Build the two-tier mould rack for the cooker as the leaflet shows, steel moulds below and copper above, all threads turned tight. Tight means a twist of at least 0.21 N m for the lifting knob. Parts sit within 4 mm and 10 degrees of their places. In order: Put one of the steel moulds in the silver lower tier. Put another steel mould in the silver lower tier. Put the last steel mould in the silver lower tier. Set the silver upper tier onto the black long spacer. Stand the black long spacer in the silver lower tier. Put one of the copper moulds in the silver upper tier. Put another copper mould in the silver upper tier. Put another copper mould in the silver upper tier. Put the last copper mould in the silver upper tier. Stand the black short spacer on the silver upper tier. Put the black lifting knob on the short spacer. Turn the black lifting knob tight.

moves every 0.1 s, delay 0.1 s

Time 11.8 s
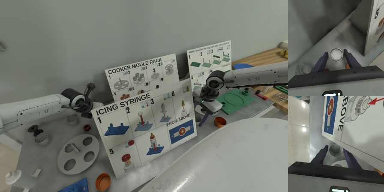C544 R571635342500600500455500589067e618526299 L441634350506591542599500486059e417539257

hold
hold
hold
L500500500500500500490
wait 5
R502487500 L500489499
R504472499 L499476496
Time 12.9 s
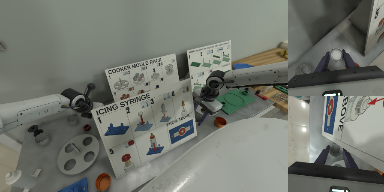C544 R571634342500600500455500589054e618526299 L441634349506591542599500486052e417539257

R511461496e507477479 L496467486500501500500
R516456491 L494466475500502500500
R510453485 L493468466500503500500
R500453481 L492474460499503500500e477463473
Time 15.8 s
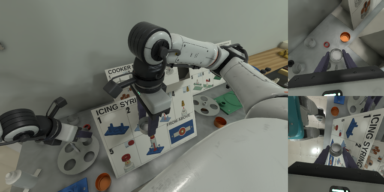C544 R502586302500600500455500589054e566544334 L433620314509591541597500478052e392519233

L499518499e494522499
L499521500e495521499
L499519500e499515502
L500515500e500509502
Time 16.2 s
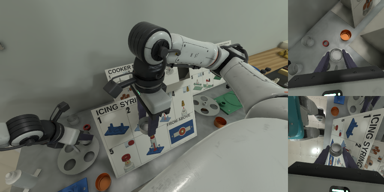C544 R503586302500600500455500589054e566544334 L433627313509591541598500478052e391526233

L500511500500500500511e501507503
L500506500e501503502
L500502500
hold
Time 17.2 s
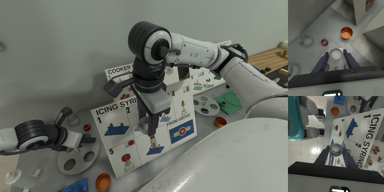C544 R502586302500600500455500589054e565544334 L433631313509591541597500478063e391529234

R463502477e457474504 L483465501500498500500e498490494
R456503474e449476500 L470465501499497500500e491482480
R453505473e444487496 L458472501499496500500e490485478
R452506474e444496491 L451481502499496500505e490495480
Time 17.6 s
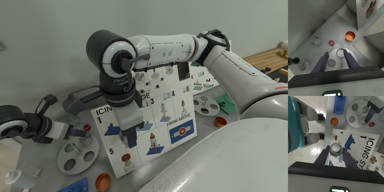C544 R485587292501600500455500589054e547534335 L424616314508591541598500481063e388522228

R450508477 L448488502499496500500e490503482
R449510482 L447492502499496500500e492505486
R449514488 L447498502499496500500
R448518494 L447505502499495500500
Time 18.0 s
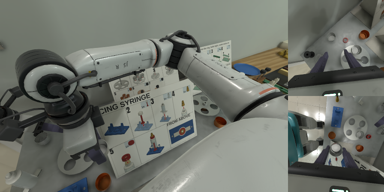C544 R464591283501600500455500589054e524534330 L401612315505592540599500487068e384522220

R448521500 L449514502498495501500
R450523504 L455521502498496501500
R452526506 L471524501499497501500
R454529507 L487523500500498501500
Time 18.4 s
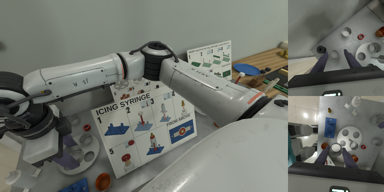C544 R442601283501600500455501589054e508537321 L381618315503593537600499493068e383529219

R458534508 L496513500
R464537508 L499504501
R477535506 L500500500500499500500
R489527504 L501500500
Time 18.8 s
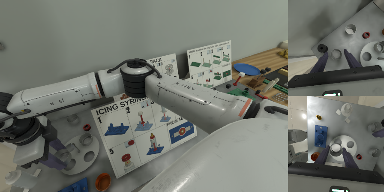C544 R425615286501600500455501589054e497544311 L379623315502593538600500494068e383533221

R496515502
hold
R500501500
hold
hold
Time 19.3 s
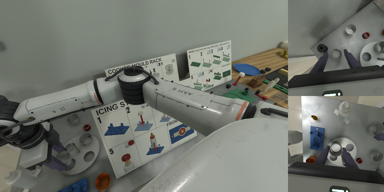C544 R423621287500600500455500589054e495548309 L379623315502593537600500495068e383532221

hold
R500509500
R499518500 L500502500
R499521499 L499512500
R499519500 L498523500
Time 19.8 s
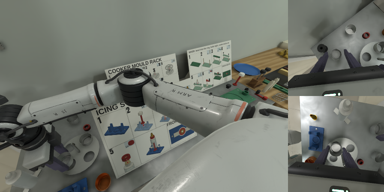C544 R423625287500600500455500589054e495550308 L379623315502593537600500495068e383533221

R500516500 L499525501
R500512500 L499521501
R500506500 L500512500
hold
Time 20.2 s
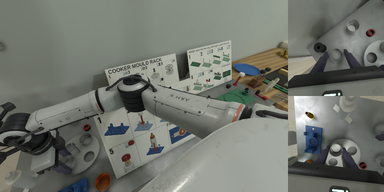C544 R423632287500600500455500589054e495553307 L379633315502593537600500495068e384538223

hold
R500500499500500500510 L500500500500500500477
R500500499500500500509
R500500500
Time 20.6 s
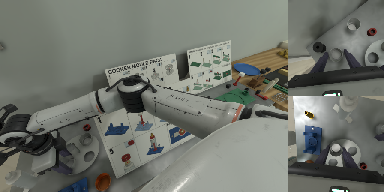C544 R423632286500600500455500589054e495553307 L379634316502593537600500495068e384539223

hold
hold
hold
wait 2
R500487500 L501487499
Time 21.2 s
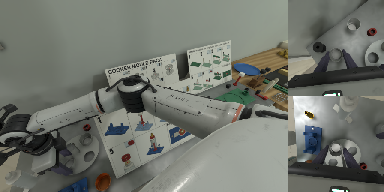C544 R423632286500600500455500589063e495553307 L379634316502593537600500495054e384539223

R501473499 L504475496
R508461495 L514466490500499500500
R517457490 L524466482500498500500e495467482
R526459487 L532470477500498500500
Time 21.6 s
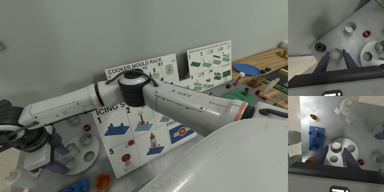C544 R425622286500600500455500589063e496548310 L382625313502593538600500496055e382532219

R534465485500500499477 L537476474499497500500
R540470487 L539482472499497499500e496487480
R544472491 L540485472499497499500e496493482
R546475495 L541488474500497499500
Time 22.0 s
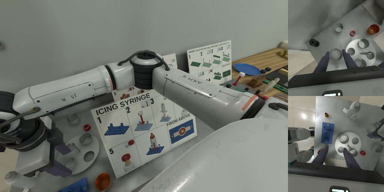C544 R438606280499600501454499589063e503540318 L396614303499593538600501500054e381521210

R547476499 L543490475500497500500
R549479502 L545493477499497500500
R549480505499500499500 L547495481499497500500
R549483510 L549499490499497499500e510494526
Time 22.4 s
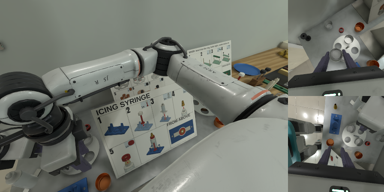C544 R458595279499600501454499589040e516536327 L415610292498592538600501505054e381518207

R548486516 L548505499500497499500e514496536
R547489522 L542515511500497500500e517506545
R546491525 L533522519500497500500e518514545
R545493527 L520524517500498499500e514516532
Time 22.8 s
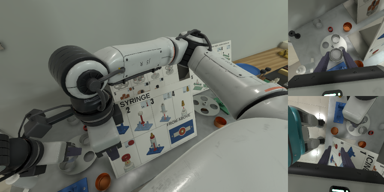C544 R479589285499600500454499589040e536534334 L435612291496593537600501509054e386517222

R545494528 L508521510501499499500e507514516
R544494527 L501512504e503508506
R542494527 L499504501500499500500e501502502
R534496523 Le499502500
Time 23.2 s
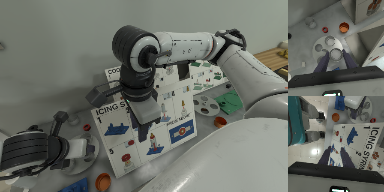C544 R498586297499600500454499589040e562534335 L441620296496593537599500512054e390522231

R523497516
R511499508
hold
R501500500
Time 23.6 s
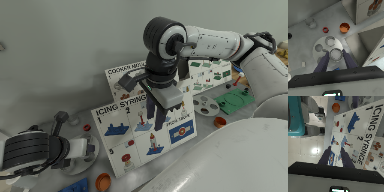C544 R509585304499600500454500589040e577535332 L440621296495593537599500512054e390523231

hold
L500501500
L500509500
L501518499
L501520500
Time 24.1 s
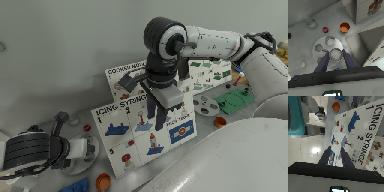C544 R509585304500600500454500589040e577535332 L440622296495593537599500512054e390524232

L500518500e501511504
L500515500e502508504
L500512500500500500510e500507502
L500507500500500500509e500504501
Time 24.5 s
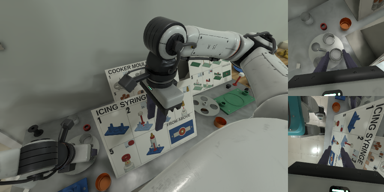C544 R509584304500600500454500589040e577535332 L440630296495593537599500512054e391529234

hold
hold
hold
hold
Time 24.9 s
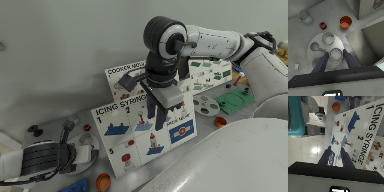C544 R509584304500600500454500589040e577535332 L440632296495593537599500512063e391530234

hold
hold
R512500508 L500487500
R525501517 L499474499
R538501523 L493464496501498500500
